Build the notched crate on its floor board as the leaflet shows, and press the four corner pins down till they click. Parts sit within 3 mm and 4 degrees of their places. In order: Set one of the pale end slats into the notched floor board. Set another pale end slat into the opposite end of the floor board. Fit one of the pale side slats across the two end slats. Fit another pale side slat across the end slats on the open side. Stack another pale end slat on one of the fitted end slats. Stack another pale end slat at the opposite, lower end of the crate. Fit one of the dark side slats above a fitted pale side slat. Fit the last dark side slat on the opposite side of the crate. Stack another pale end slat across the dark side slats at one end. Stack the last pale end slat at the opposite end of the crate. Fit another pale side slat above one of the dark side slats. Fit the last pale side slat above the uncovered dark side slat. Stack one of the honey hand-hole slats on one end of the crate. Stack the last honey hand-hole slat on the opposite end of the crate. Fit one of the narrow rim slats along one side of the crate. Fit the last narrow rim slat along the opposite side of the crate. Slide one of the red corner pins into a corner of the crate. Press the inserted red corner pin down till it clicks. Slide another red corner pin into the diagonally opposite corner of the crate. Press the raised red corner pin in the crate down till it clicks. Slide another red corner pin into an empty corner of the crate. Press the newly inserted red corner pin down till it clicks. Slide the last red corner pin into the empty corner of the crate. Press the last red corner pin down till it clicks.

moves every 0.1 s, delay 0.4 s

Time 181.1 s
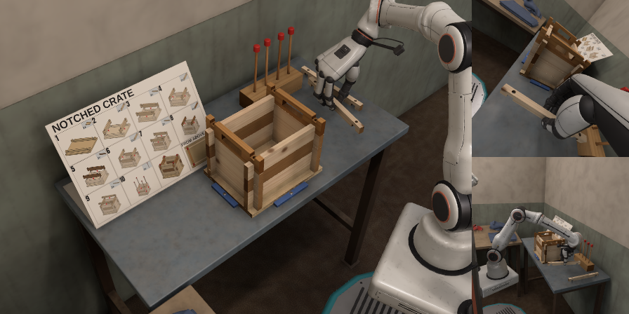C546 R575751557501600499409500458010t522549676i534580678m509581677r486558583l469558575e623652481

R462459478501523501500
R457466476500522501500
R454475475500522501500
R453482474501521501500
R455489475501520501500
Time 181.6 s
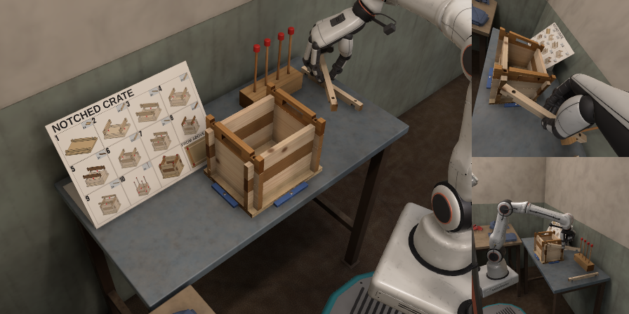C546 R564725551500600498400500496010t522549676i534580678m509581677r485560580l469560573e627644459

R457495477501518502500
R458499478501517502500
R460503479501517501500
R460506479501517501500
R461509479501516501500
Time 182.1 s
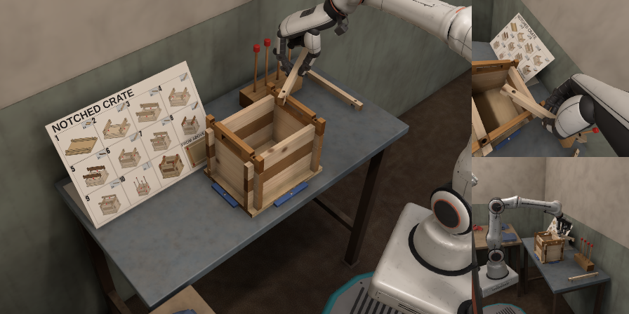C546 R538710537500600499408501540010t522549676i534580678m509581677r485560580l468560573e629642445

R463511480501516501500
R469514484501514501500
R482515491501508501500
R494512496500503501500
R500506499
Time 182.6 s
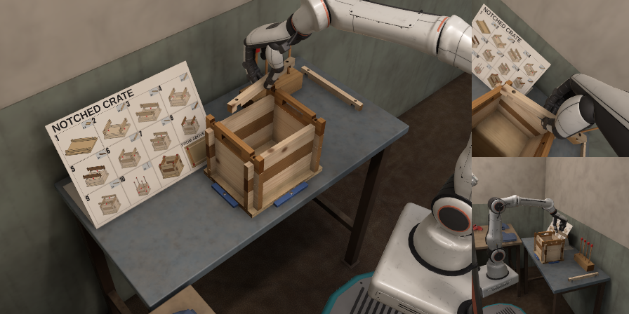C546 R516712526499600500426499567010t522549676i534580678m509581677r485560580l468560573e627642445

hold
hold
hold
hold
hold
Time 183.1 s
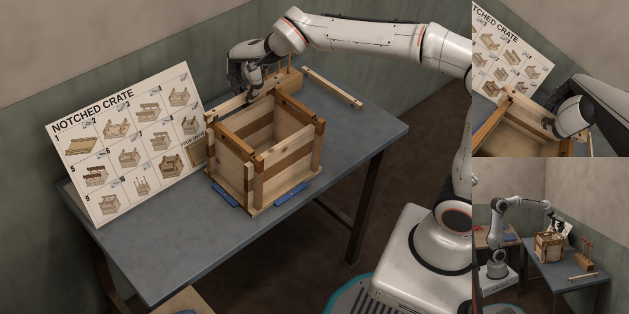C546 R507718521499600501436498577010t522549676i534580678m509581677r485560580l468560573e622642446

R502499501
hold
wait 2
R501501500
R501503500500501499500
R501505500
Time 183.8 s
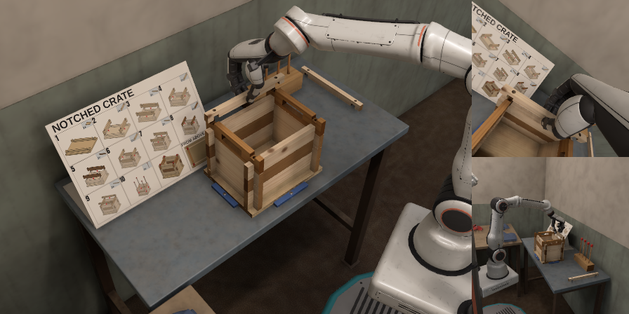C546 R507718522498600501436498577010t522549676i534580678m509581677r485560580l468560573e622642446

R500505500500500499500
R501504500500500499500
R501504500
R501504500
R501505500
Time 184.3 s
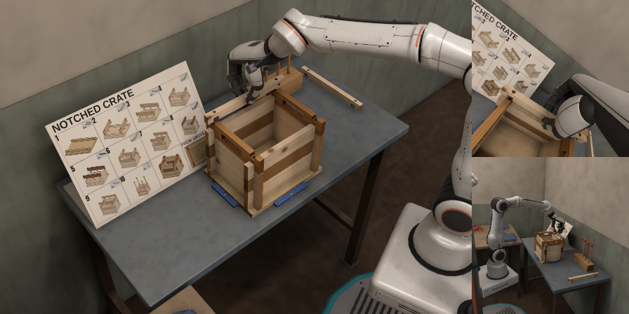C546 R507720522499600501437499577010t522549676i534580678m509581677r485560580l468560573e622643447

R501505499
R501505499
R501504500
R501504500
R501504500
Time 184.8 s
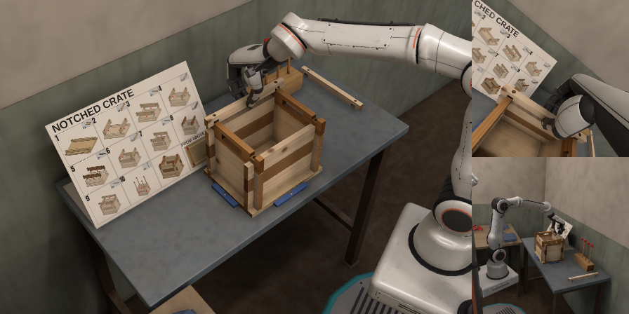C546 R507723522500600501437499577010t522549676i534580678m509581677r485560580l468560573e621643447

R501505499
R501505500
R501504500t503520493i498491497m499491496
R501502500t501507498i499497499m500497499
Rt500499500i500501500m500501500
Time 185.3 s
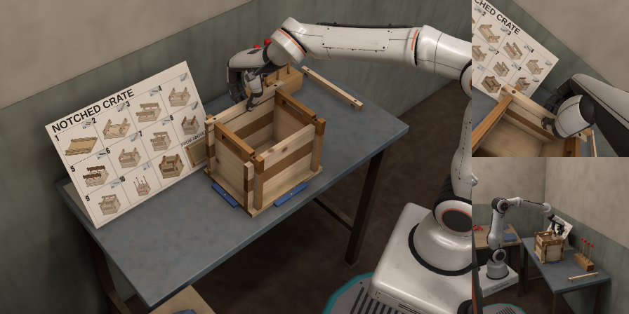C546 R507726522500600501437499577010t522549676i534580678m509581677r485560580l468560573e621643447

Rt500499500i500501500m500501500
Rt500499500i500502500m500502500
Rt500498500i500502500m500502500
Rt500495500i500507500m500507500r500499502l500499502
Rt500494500r501496504l500500504
Rt500498500i500505500r500498508l501498505
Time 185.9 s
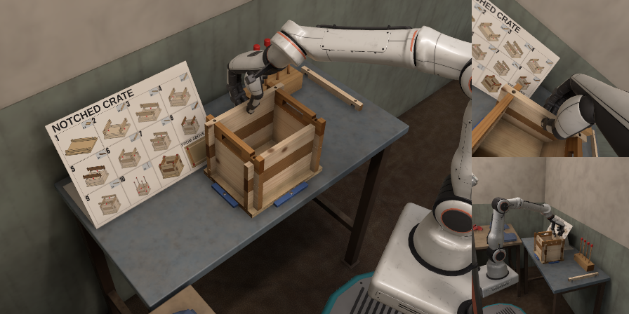C546 R507727522500600501437499577014t521547676i534582678m509582678r485560580l468560573e620643447

Rr500499506l502497508
Rr500500504l502497505
Rr500500503l501498504
Rr500500503l500500503
Rr500500503l500500503
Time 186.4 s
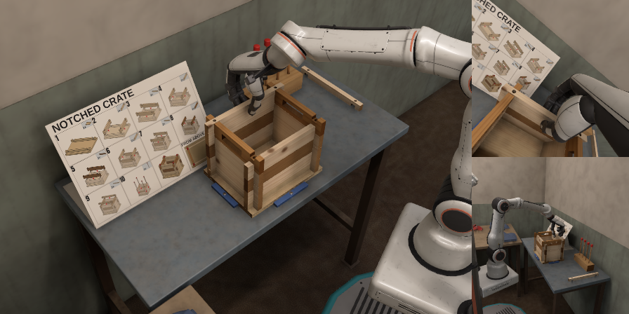C546 R507727522500600501437499577026t521542676i534589678m509590678r486557584l468559576e620643447

Rr500500503
R501497500r500500503
R501487500500499500500
R503475501500497500500
R512467509500492500500
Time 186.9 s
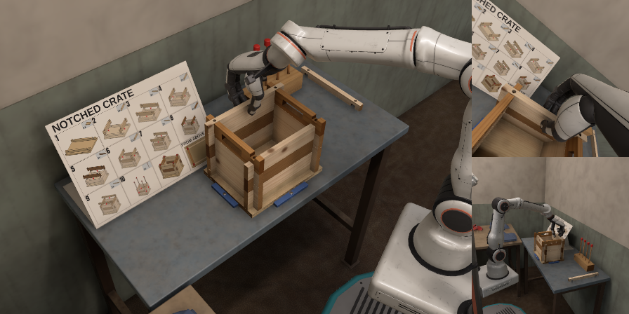C546 R507727522500600501437499577026t521543676i534590678m509590678r486557591l470556584e620643447

R522467519500486500500
R530479527500482500500
R534493531499482500500
R536502533499483500500
R537506535500483500500
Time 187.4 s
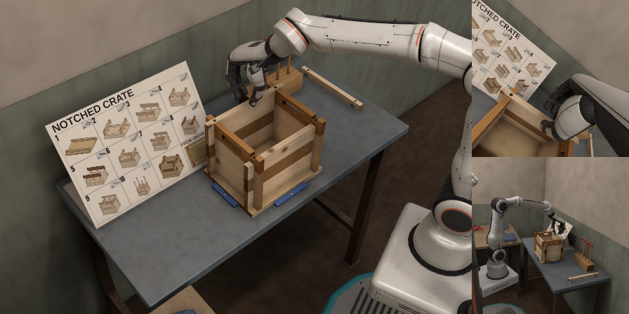C546 R509718523500600501432499574026t521543676i534590678m509590678r486557594l470556585e622642447

R538511535500482500500
R539515535500481499500
R541518537500480499500
R541521537500479499500
R541523538500479499500
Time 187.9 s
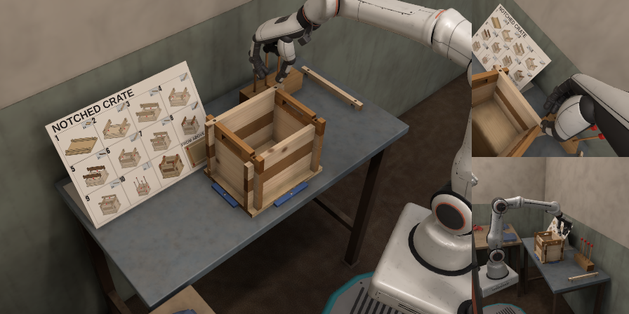C546 R527714540500600500412499547026t521543676i534590678m509590678r486557594l470556585e625642449

R541525538499479499500
R541527537499478499500
R540530536500478499500
R539531535500478498500
R538532534500479498500
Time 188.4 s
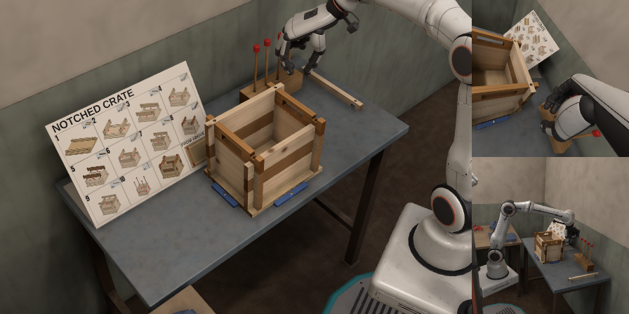C546 R548724560499600500401499511026t521543676i534590678m509590678r486557594l470556585e622646466

R537534534500479498500
R535536532500479498500
R532537529499479498500
R526538523500481498500
R518537516500484498500
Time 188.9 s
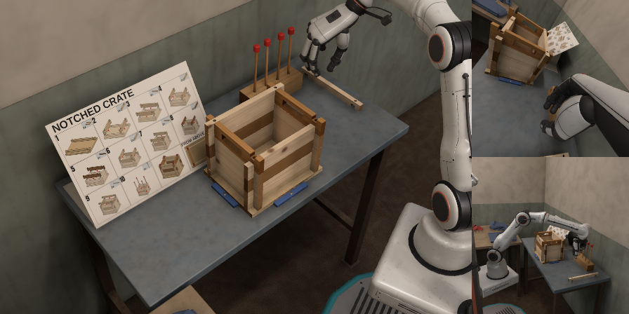C546 R569740579499600499404499471026t521543676i534590678m509590678r486557594l470556585e621661494

R509530508500490498500
R503521502500496498500
R500510499501498498500
hold
hold
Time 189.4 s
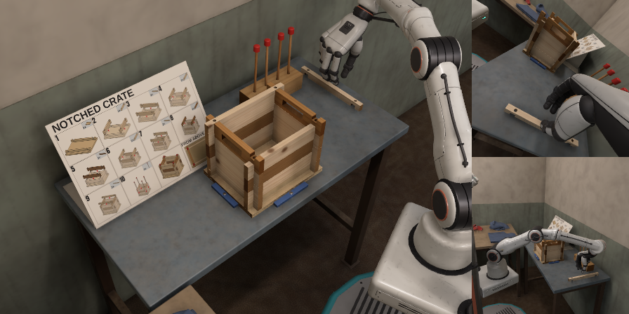C546 R585759594499600499421498439026t521543676i534590678m509590678r486557594l470556585e622686517

hold
hold
hold
R500499498
R499499498
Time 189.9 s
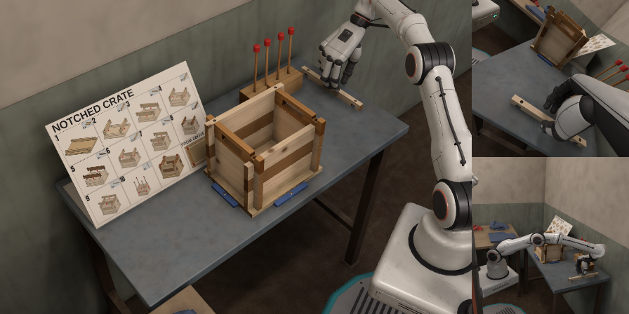C546 R585765595501600499423500436026t521543676i534590678m509590678r486557594l470556585e621690519

hold
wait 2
R501511498
R502522498t500502500i500497500m500497500
R502519498t500504500i500495500m500495500
R500506499i500495500m500495500
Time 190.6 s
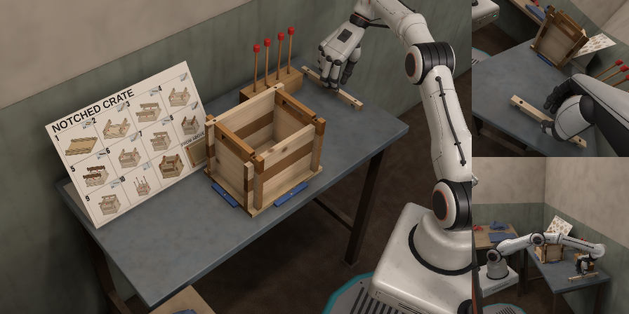C546 R585765594501600499423500436026t521543676i534590678m509590678r486557594l470556585e621690519

R500499499t500504500i500495500m500495500
Rt500503500i500495500m500495500
Rt500503500i500494500m500495500
Rt499500500i500499500m500499500
Rt501510497i499496498m499496498r500500498l500500498
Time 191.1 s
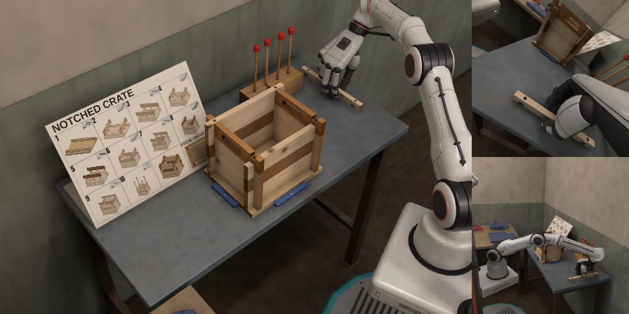C546 R585772594501600499423500436017t522547676i534585678m509585678r486557594l470556585e621691519

Rt502521493i498492496m499492495r500500496l501500496
Rt503528490i498488495m499488494r500500496l501501496
Rt503526491r500500496l501501496
R500496498500501500500i498487495r500500496l501501496
R500485498500503500500m499488494r500501496
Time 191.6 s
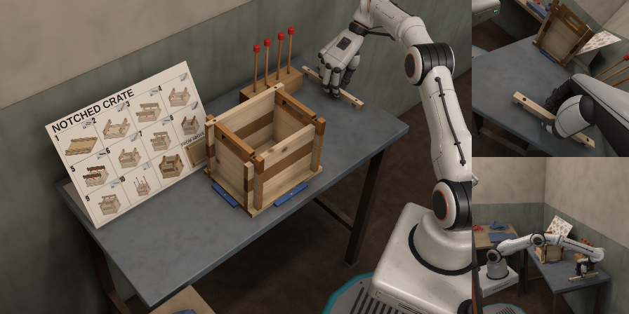C546 R585772594501600499423500436012t521548676i534581678m509582678r486557593l470556584e621691519

R499471497501506500500r500501496l500501497
R497458492501510500500i497488496r500501496l500501497
R494450486500514501500
R490448479500517501500r499501497l500501497
R486449472500518500500
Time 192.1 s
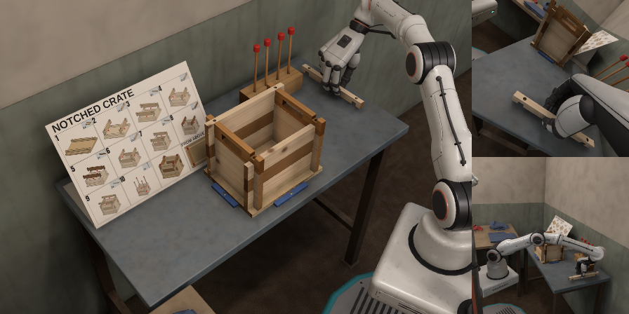C546 R585769594501600499421500438010t522550676i534581678m509581677r486557586l470557577e622690519

R482453465500517500500i497487495r499502498l500501498
R480456461500517501500
R478460457500518501500
R476464453500518500500r500502498
R474468450500518500500
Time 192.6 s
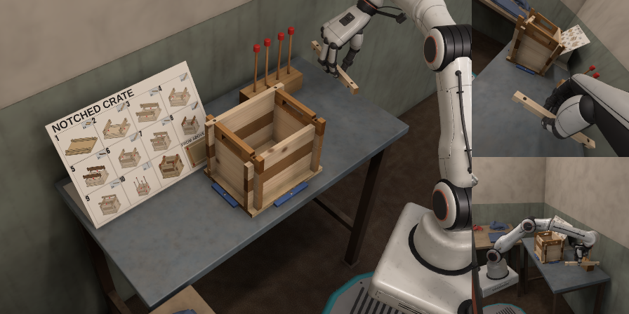C546 R580743584501600499407501463010t522550676i534581678m509581677r486558581l469559573e623668503

R474471449500518501500
R473475448500519501500
R472477447500519501500
R471480445500518501500
R471482445500518501500
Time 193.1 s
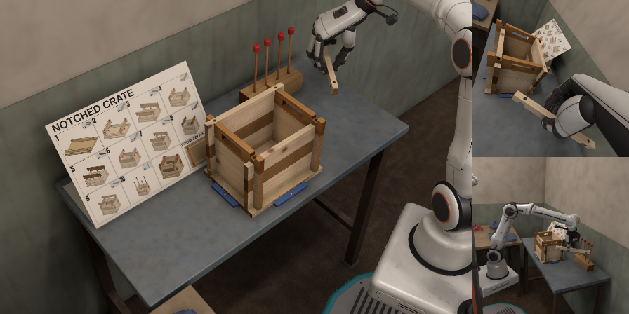C546 R566724559501600499400501497010t521550676i533581678m509581677r486561579l469559572e625647470

R472485447500518501500
R474487450500517501500
R476491453500515501500
R476493455499515501500
R477495457499515501500
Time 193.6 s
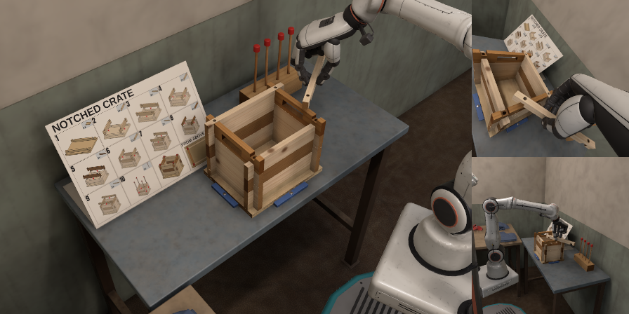C546 R551713531501600500405501532010t521550676i533581678m509581677r486561579l469559572e634642438

R477497458499514501500
R477500457499514501500
R477504459499514501500
R479510462499513501500
R483515469499511500500
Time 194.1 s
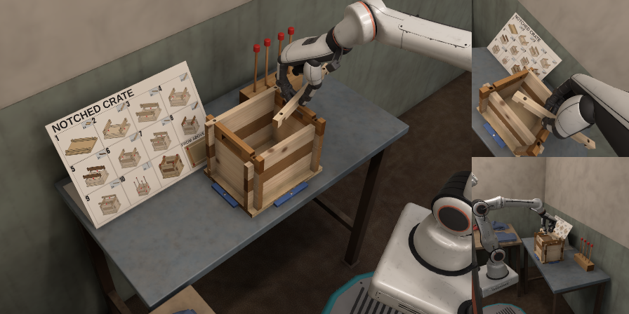C546 R538710506501600500419500558010t521550676i533581678m509581677r486561579l469559572e648644427

R491518483499507500500t502525491i498487495m499488495
R497515495
R500508500
hold
hold
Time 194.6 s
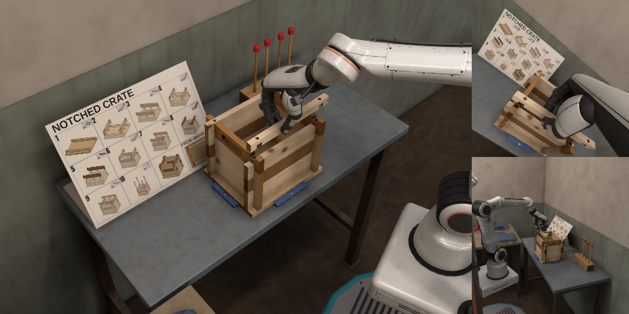C546 R527714486500600501434500575010t521550676i533581678m509581677r486561579l469559572e652644434

hold
R501499501500501500500
hold
R500501500
R500504501501500500500
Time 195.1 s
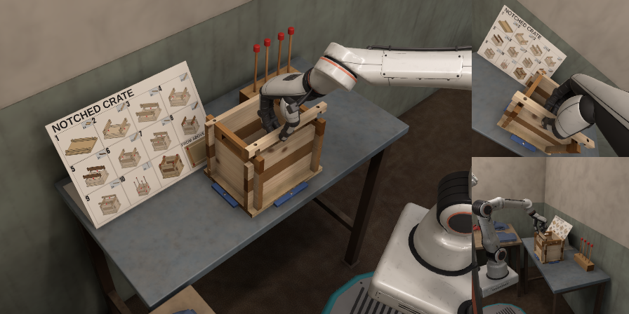C546 R527718485500600500435500576010t521550676i533581678m508581678r486561579l469559572e651644435

R501506501
R501505501501501501500
R501504501
R501505501
R500505500
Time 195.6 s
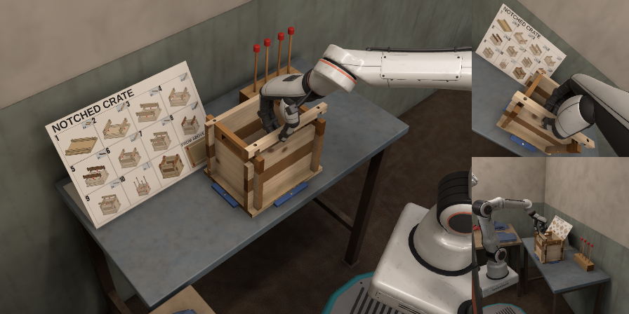C546 R527719486500600501436500577010t521550676i533581678m508581678r486561579l469559572e651644435

R500505500
R501505500
R501505501
R501504501
R500504500
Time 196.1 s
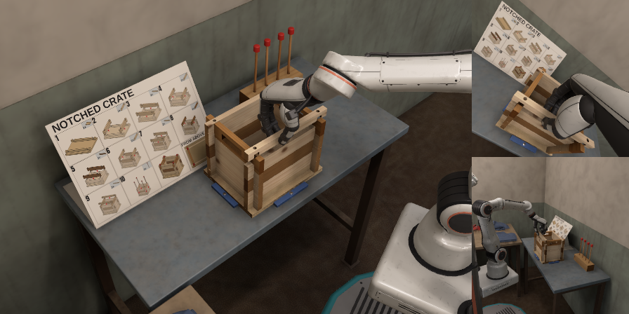C546 R527722486499600501436499577010t521550676i533581678m508581678r486561579l469559572e651644435

R500505500
R501505500
R501505500
R501504500t501517494i499492497m500492496
Rt500504499i500498499m500498499
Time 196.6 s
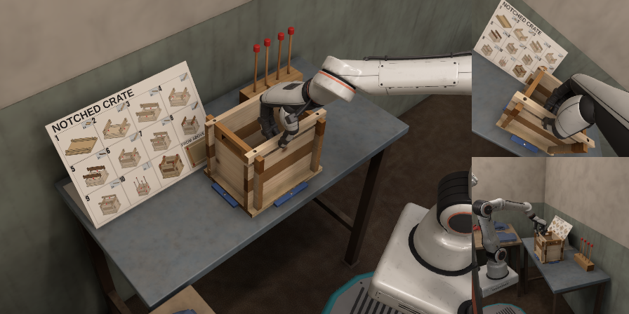C546 R527724486499600501436499577010t521550676i533581678m508581678r486561579l469559572e651644435

Rt500499500i500501500m500501500
Rt500499500i500501500m500501500
Rt500498500i500502500m500502500
Rt500498500i500502500m500502500
Rt500495500i500506500m500507500r500499502l500499502
Rr500495505l501496504
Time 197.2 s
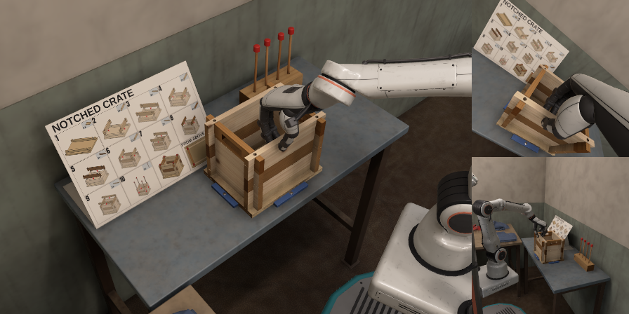C546 R527727486499600501436499577012t521549676i534582678m509582678r486561579l469559572e651644435

Rt500498500i500504500r500497508l500499506
Rm500501500r500499505l501499504
Ri500501500r500500503l500501505
Rr500500503
Rl500500504
Rr500500503
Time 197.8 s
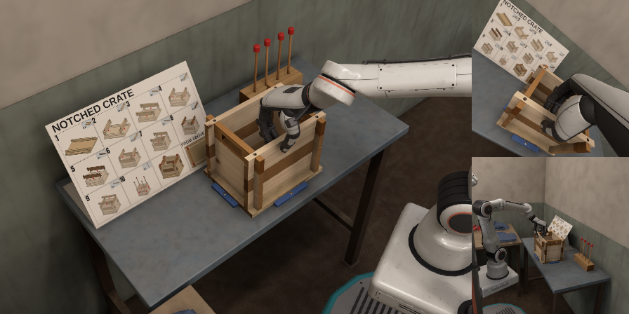C546 R527727486499600501436499577026t521543676i534589678m509590678r486557585l469556576e651644435

Rr500500503
Rr500500503l501499501
Rr500500503l501499501
R500500501l501499501
R501501502
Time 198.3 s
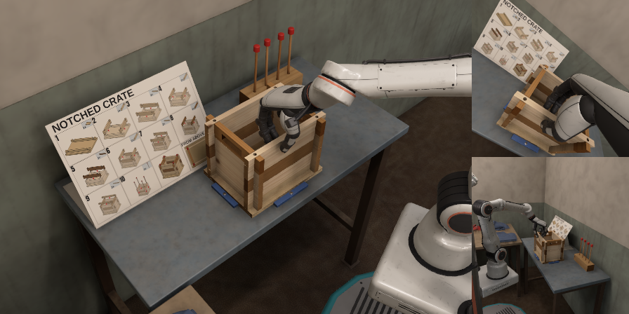C546 R527727486499600501436499577026t521543676i534590678m509590678r486557590l469557582e651644435

hold
hold
R500486500
R500474503
R499472516500498500500
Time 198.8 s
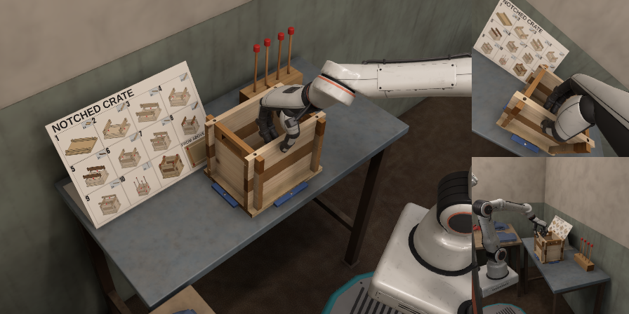C546 R527727486499600501436499577026t521543676i534590678m509590678r486557594l470556584e651644435

R497478533500496499500
R495484548499495499500
R495488556500494500500t501499500
R494492559500494501500t501504499i500498499m500497499r500500499
R494493559501494501500t500501500i500499500m500499500r499500500
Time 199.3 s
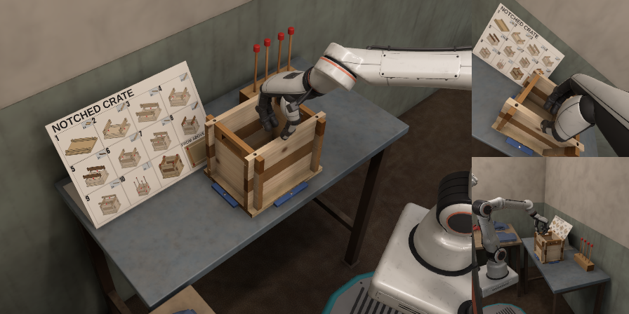C546 R527718491499600501435499576026t521543676i534590678m509590678r486557594l470556584e651644434

R494494560501494500500t500504499i500498500m500498499r500500499
R495494560501494500500t501509498i499496499m500495498r500500496l500501497
R495494561501494501500t501515496i499493498m500493497l501501496
R494495560501494501500t500496502i500502501m500502501r500500502l500500501
R494496559501495501500t499490503r500500503
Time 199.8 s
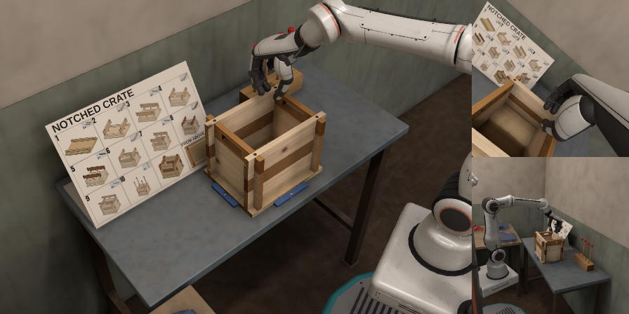C546 R523712521500600500426501568023t521545676i534589678m509589678r486557593l470556584e635642439

R494496559501495500500
R494496559501494500500r500500501
R494497557501494501500
R495499551500495501500
R496501541500496501500
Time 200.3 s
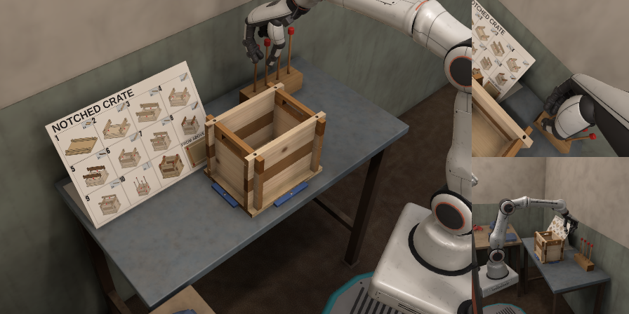C546 R519710554501600499419501559021t521546676i533588678m509588678r486557593l469556584e617645458

R498506525501498501500
R499510510
R500507501
R500502499501500500500
hold
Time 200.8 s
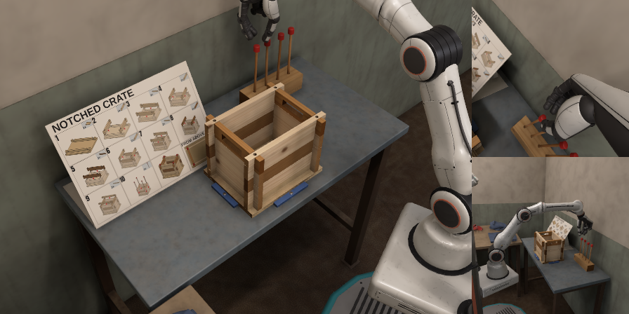C546 R516710581501600498413502550024t521544677i533589678m509589678r486557594l469556584e604657483

hold
hold
hold
R500498498
hold
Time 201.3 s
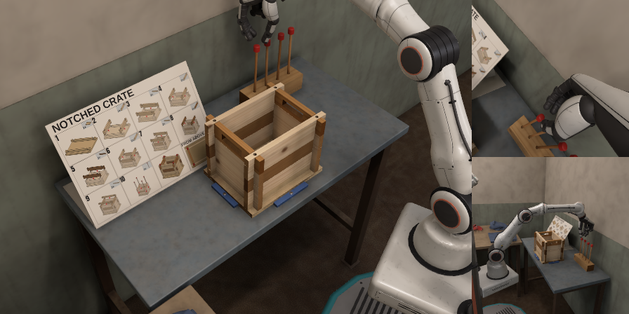C546 R516712582501600499413501550024t521544677i533589678m509589678r486557594l469556584e604659485

R501499498
hold
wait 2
R500509498
R500520498500499501500
R501521498
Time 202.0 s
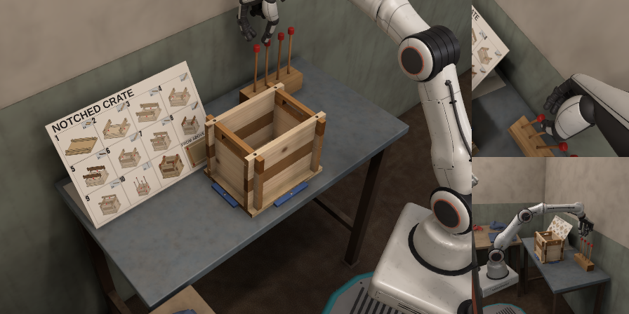C546 R516712582501600499413501550024t521544677i533589678m509589678r486557594l469556584e604659484

R502514499t500504500i500496500m500498500
R501507499t500506500i500494500m500495500
R500503499t500506500i500494500
Rt500505500i500494500m500495500
Rt500500499i500499499m500495500
Rm500495500
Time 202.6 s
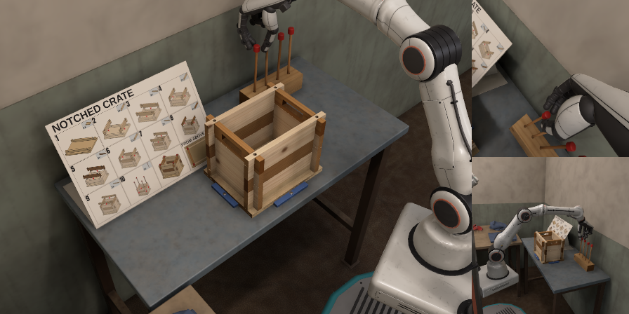C546 R516720582500600499413501549024t521544677i533589678m509589678r486557594l469556584e604658483

Rm500499500
Rt501506499i500496499r500500499
Rt501510498i499494499m500499499r500500496l501500497
Rl501501496
Rm500498498r500500496
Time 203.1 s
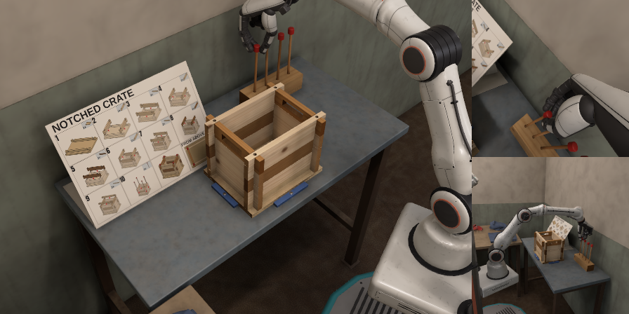C546 R516721581500600499413500549013t521548676i534583678m509581678r486557594l469556584e604658483

R501497499r500500496l501501496
R501486499m500498499r500500496
R501472499r500501496l500501497
R501459499r500501496l500501497
R500452495
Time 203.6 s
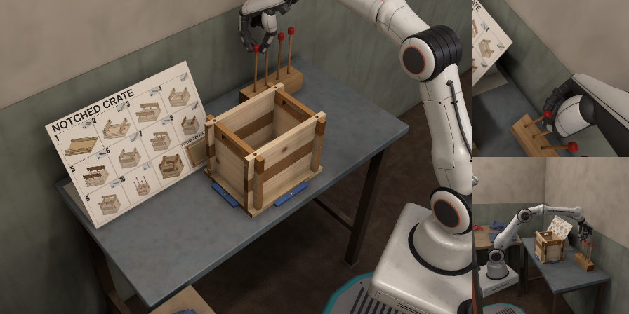C546 R516721581500600499413500549011t521550676i534583678m509581678r486557590l470557581e604658483

R494454479i499494498r499501497l500501497
R486461462t501508498r499501497l500501497
R482467451501500500500t501509498i499493498m500497499r500502498
R482471448t501510498r500502498
R482472447501500500500r500502499
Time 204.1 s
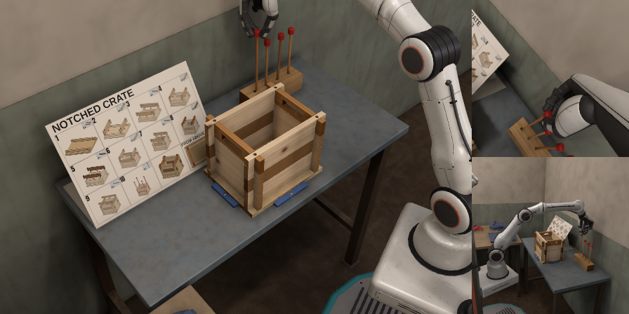C546 R516705581499600499413500549010t521550676i534583678m509581677r486557583l470558576e604659484

R482474447r499502499
R481475447500500500500i498493498
R481476447500500501500
R481476447
R482476446501500500500
